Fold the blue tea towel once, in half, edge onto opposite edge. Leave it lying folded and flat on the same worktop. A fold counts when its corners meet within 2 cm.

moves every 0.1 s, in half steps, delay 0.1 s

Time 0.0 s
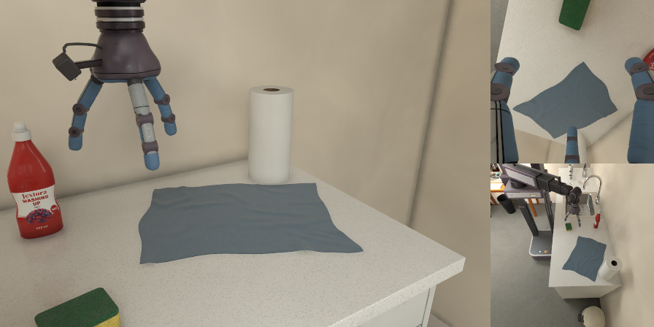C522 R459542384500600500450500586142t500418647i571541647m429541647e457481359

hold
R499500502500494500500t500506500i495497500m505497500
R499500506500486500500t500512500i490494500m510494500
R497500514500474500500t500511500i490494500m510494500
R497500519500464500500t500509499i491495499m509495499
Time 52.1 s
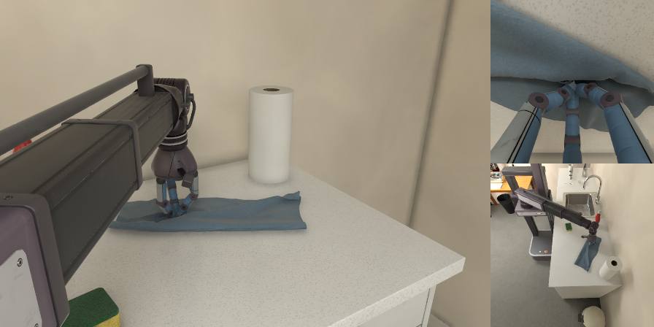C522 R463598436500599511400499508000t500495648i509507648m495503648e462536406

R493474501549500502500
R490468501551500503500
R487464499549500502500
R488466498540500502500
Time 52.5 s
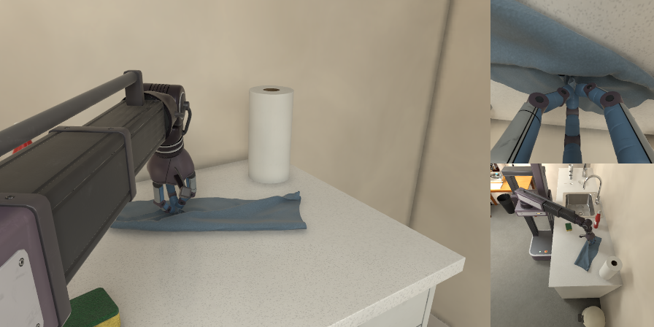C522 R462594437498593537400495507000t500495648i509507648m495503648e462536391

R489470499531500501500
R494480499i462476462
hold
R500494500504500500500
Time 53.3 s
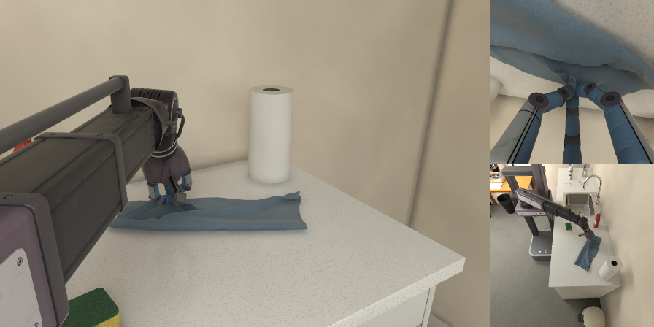C522 R461589437498585552400494506000t500495648i508507648m495503648e460536380

hold
hold
hold
hold
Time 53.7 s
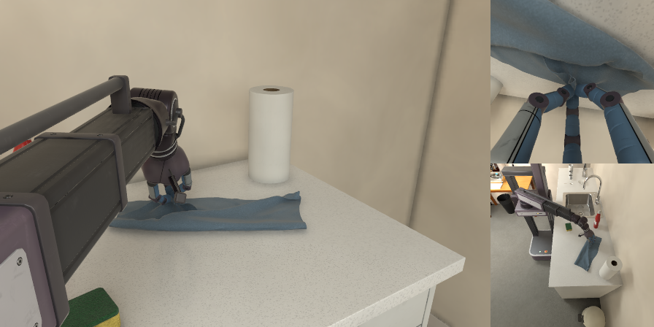C522 R461589437498585552400494506000t500495648i508507648m495503648e460536380

hold
hold
hold
hold
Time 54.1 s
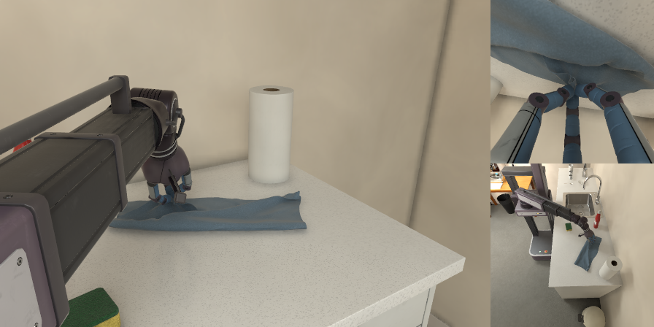C522 R461589437498585552400494506000t500495648i508507648m495503648e460536380

R500500500
R497494501506496497500
R493484501515492494500
R487474502524484490500
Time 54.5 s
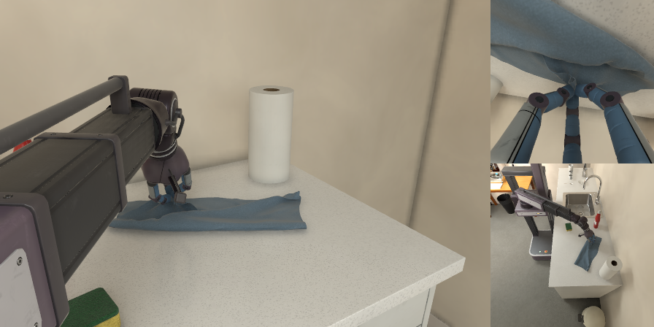C522 R460588437498584553400494505000t500495648i508507648m495503648e460536380

R481466501528480486500
R476464503530476482500
R474464502529472477500
R471466502526470473500
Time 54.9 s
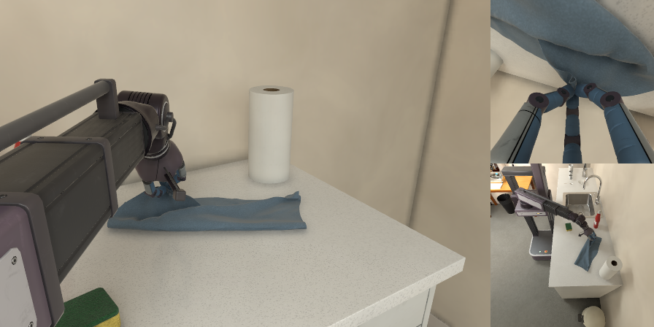C522 R457583438498576565400502494000t500495648i508507648m495503648e458536374

R470468502524470472500
R465472501521470470500
R463476500517470468500
R462484498513470468500
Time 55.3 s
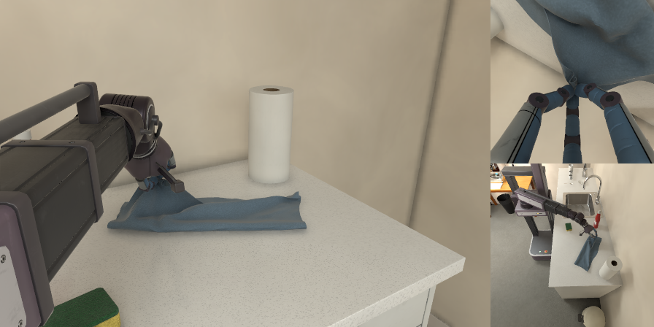C522 R452578438497568574404519479000t500495648i508507648m495503648e454536369

R461490497509470466500
R459496496505470466500
R459500496500470466500
R463502496499476472500
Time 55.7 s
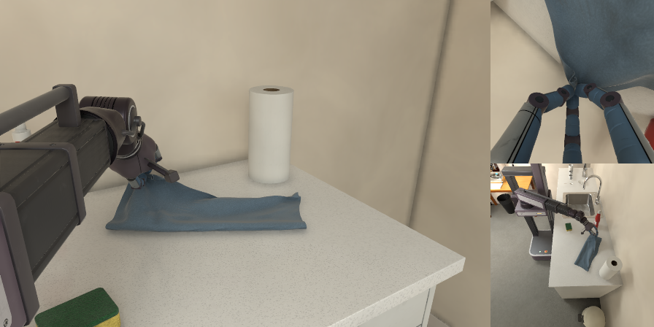C522 R446576438497565576414538465000t500495648i508507648m495503648e449537366

R471502498498482478500
R483504498
R492502498499494493500
R498502499
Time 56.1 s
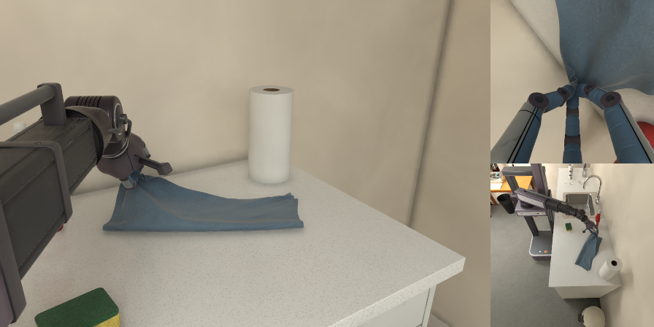C522 R442577438497566575423547457000t500495648i508507648m495503648e444536366

hold
hold
hold
R496506491495496497500
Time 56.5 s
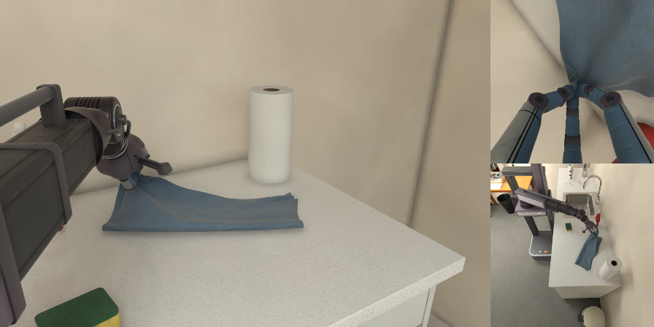C522 R441577438497566575424548456000t500495648i508507648m495503648e444537366

R491514484489492492500
R486526481483488486500
R484534484477484483500
R487534491476486485500
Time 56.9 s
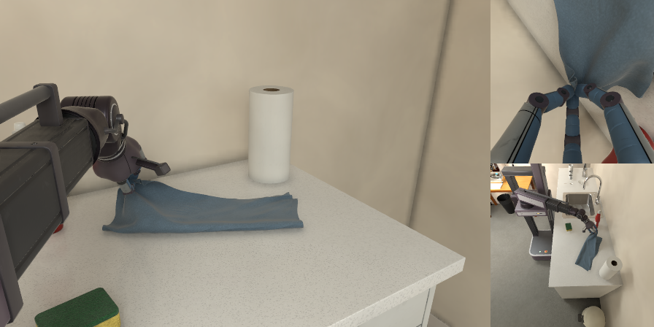C522 R440579435497570571428548450000t500495648i508507648m495503648e443536366

R491526495481488489500
R495516497
R498508499
hold
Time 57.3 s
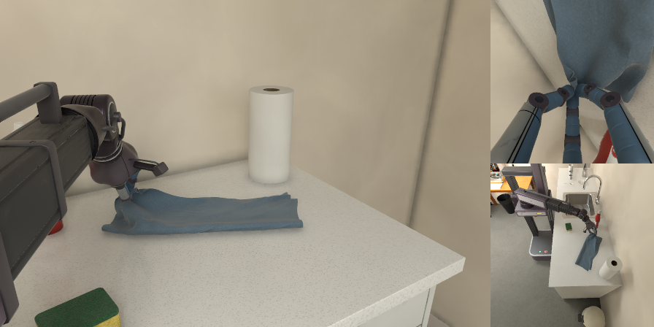C522 R438584434497577564434547441000t500495648i508507648m495503648e442537370

R500502500498500499500
R500500500
hold
hold
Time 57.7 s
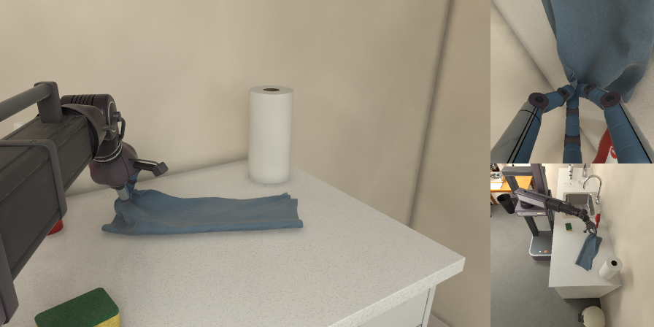C522 R438584434498577563435547440000t500495648i508507648m495503648e442537370

hold
R498506524496500500500
R496514545488500500500
R492528560475500500500
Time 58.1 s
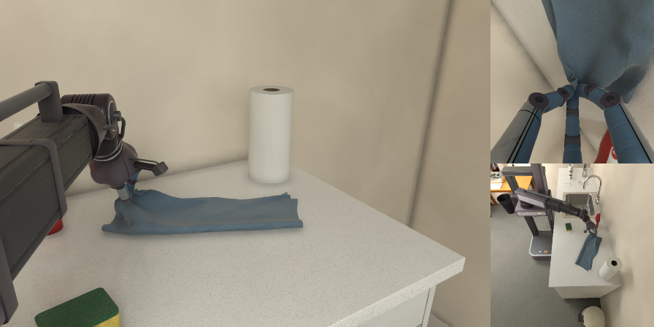C522 R438585435498578562435546440000t500495648i508507648m495503648e441537371

R491538559464500499500
R490542547458500497500
R492540535457500499500
R495532522462500498500
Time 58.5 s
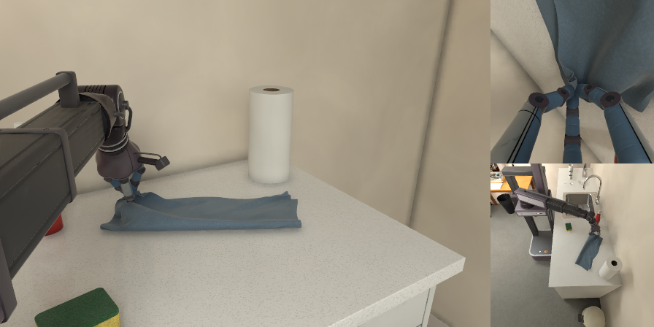C522 R437591444498588547435535432000t500495648i508507648m495503648e440536388

R498524512471500498500
R499514506482500499500
hold
hold
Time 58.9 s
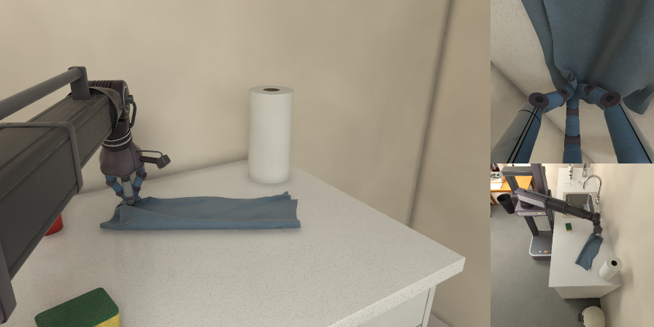C522 R436595446499594533435524428000t500495648i508507648m495503648e439536400

hold
hold
R501498503502492496500
R504498505503482495500
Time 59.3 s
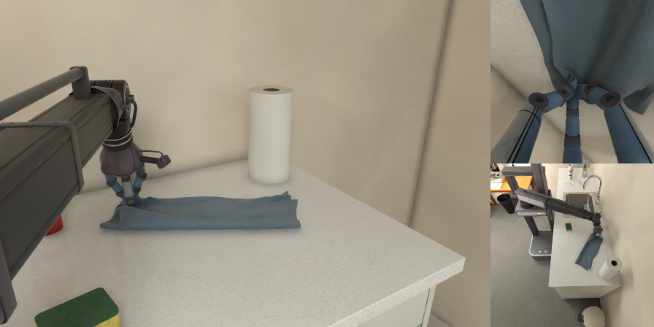C522 R436595446499595532435524428000t500495648i508507648m495503648e439537401

R505496507503470490500
R509496509503462486500
R510496510504458484500
R510498510502456483500
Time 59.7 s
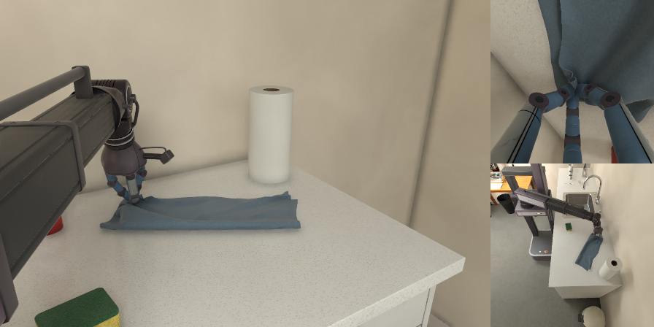C522 R437594447499594534449528419000t500495648i508507648m495503648e440536401

R511504508497456485500
R511508508489458487500
R510514508479464488500
R507516508468470492500
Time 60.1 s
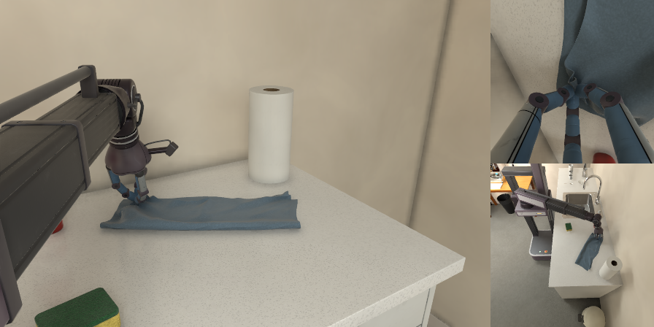C522 R439595448499595531472530409000t500495648i508507648m495504648e441536403

R505516507460480494500
R503514506456488497500
R502508505462494498500
R501504503471496498500
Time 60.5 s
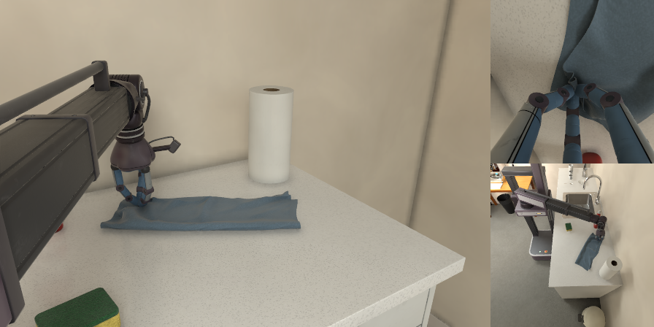C522 R440598449499599511483510402000t500495648i508507648m495503648e442536416

R499502502482498499500
R500500500
R500500500496500500500
hold
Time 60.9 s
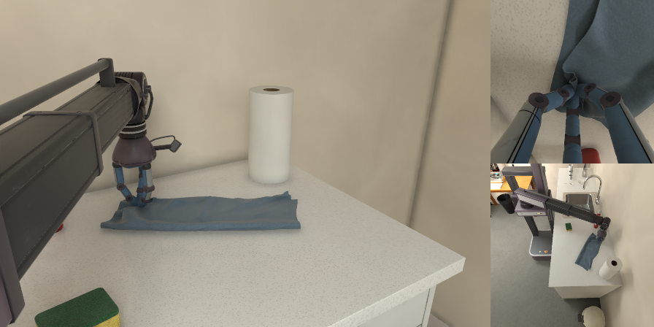C522 R440598449500600501485501401000t500495648i508507648m495503648e441536424

hold
hold
Rt500529478i465477467m534479465
Rt500512490i481487484m517489484
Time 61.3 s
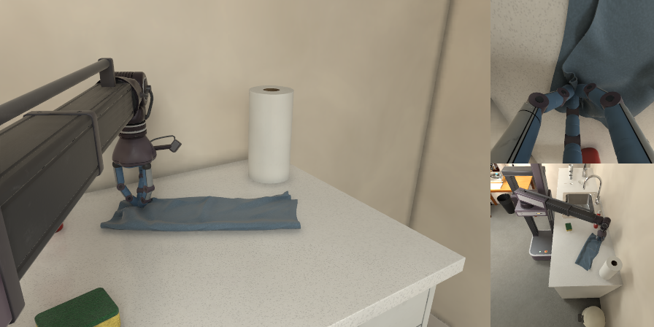C522 R440598449500600500485500401000t500495648i508507648m495503648e441536424

Rt500490497i503499496m494503496
Rt500484499i511505499m485509499
Rt500482501i513506501m483511501
Rt500489501i510505502m488507502
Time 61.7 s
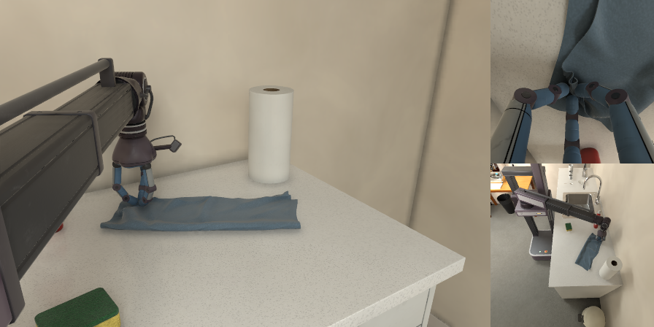C522 R440598449500600500485500401016t500483646i513508645m487507645e441536424

Rt500497501m496502501
Rt500501500i501500500
hold
hold
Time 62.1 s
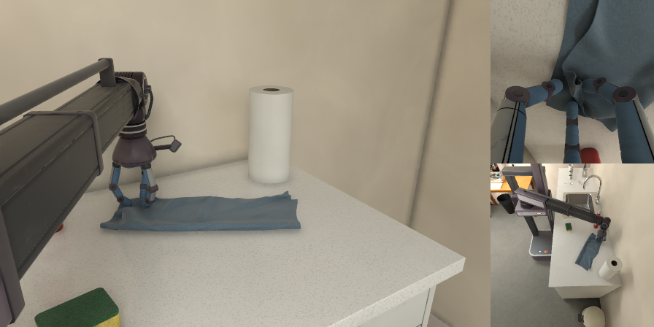C522 R440598449500600500485500401031t500477647i520511647m480512647e441536424

R495500504502500501500i499500500
R491500509503500504500
R485500515504500505500
R481500517505500507500
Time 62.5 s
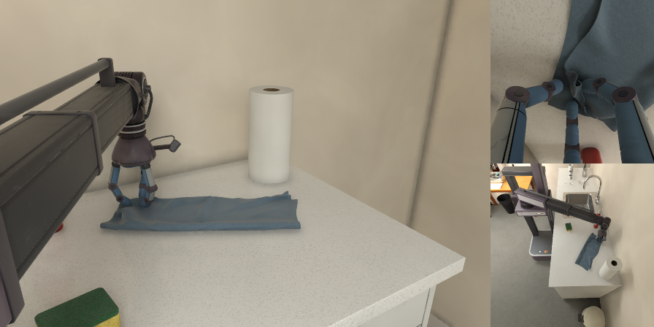C522 R439598450499600501485501401030t500477647i520511647m480511647e441536424

R478498520507500508500
R478498520509500509500
R480498516507500508500
R486498513506500506500
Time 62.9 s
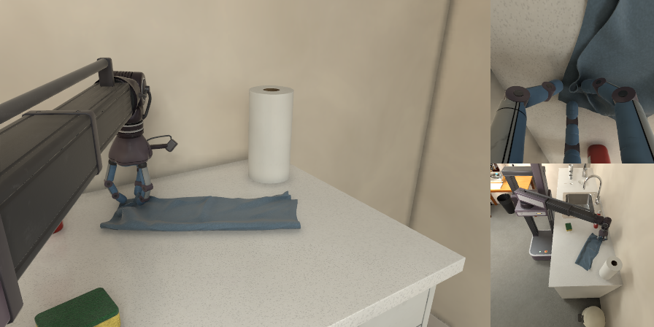C522 R436598453495600505485504401030t500477647i520511647m480511647e440536425

hold
hold
hold
hold
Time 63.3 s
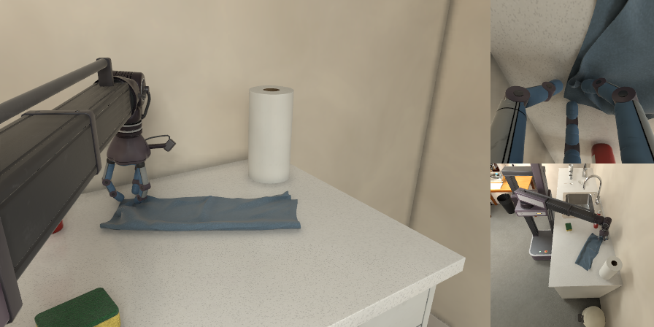C522 R434598454493600507484505401030t500477647i520511647m480511647e440536425

R494500506501500503500
R492498511503500504500
R483498518504500505500
R478498520506500506500
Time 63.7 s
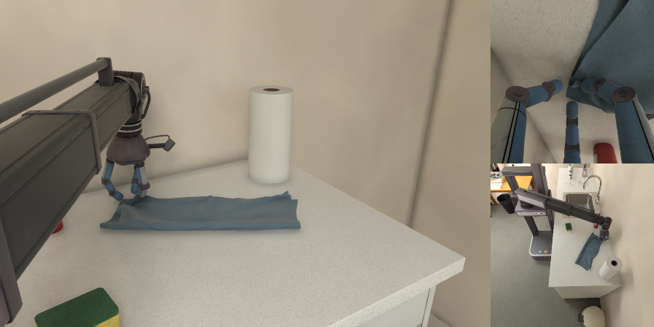C522 R433598455491599507484506401030t500477647i520511647m480511647e440536426

R472498519508500507500
R468496517507500508500
R471496511
R478498506503500504500
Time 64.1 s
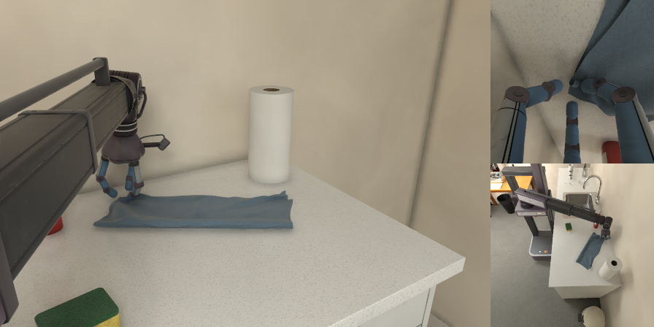C522 R429597458488599511484509402030t500477647i520511647m480511647e438536427

R486498504
R493500501502500501500
hold
hold
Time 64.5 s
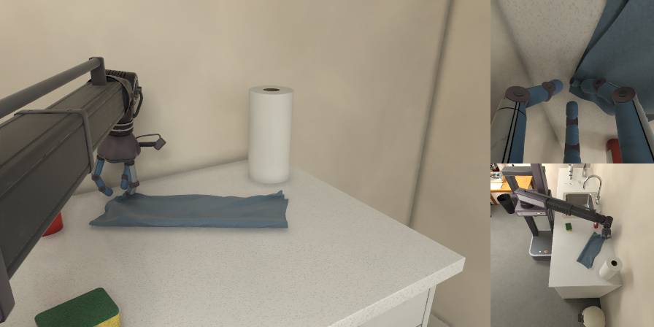C522 R426597459487598512484510402030t500477647i520511647m480511647e436536427

hold
R501496498505500507500
R503492499511500513500
R505484496518500521500
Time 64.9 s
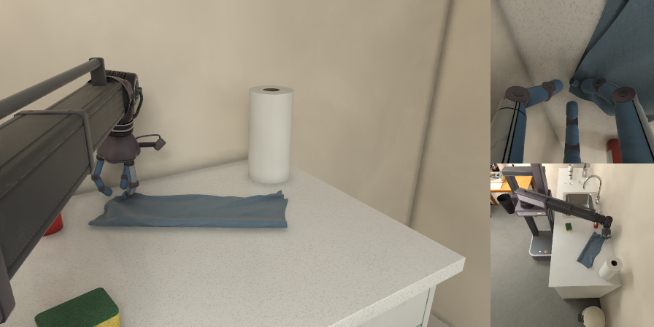C522 R426597459485598513484511402030t500477647i520511647m480511647e436536426

R506478497522502526500
R510476494521510528500
R514476492516518529500
R519482490507528524500
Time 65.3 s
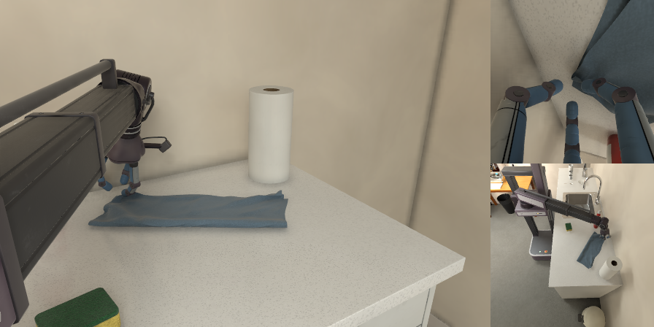C522 R427594459473593524479519404030t500477647i520511647m480511647e443536420

R521488491500532521500
R521494491493536517500
R520498493488536514500
R517502494488532509500
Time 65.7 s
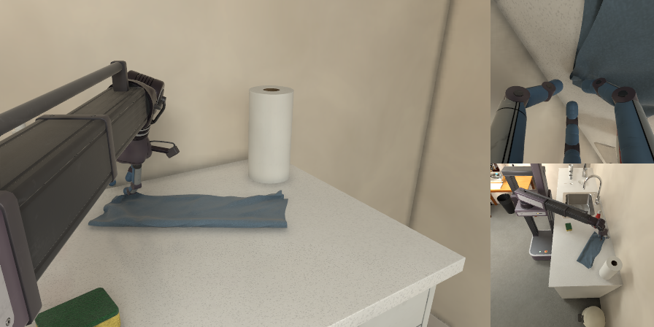C522 R430591457467590530461516409030t500477647i520511647m480511647e450536414

R512502495490524506500
R507502495494514503500
hold
hold
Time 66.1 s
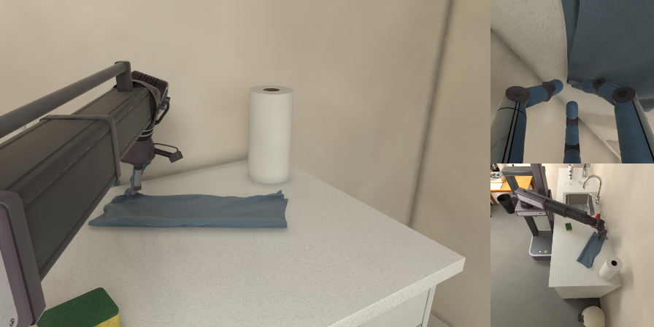C522 R432592457468590529449509414030t500477647i520511647m480511647e451536414

R500500500
hold
hold
R500506500494498499500
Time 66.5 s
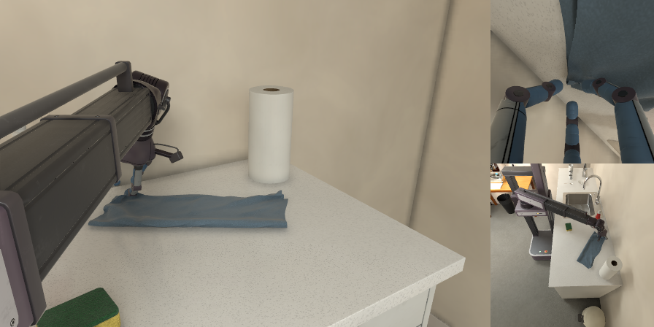C522 R432592457468590529449509415030t500477647i520511647m480511647e452536414

R499510502486498497500
R497516501475496495500
R496516503468496492500
R496516503466496488500
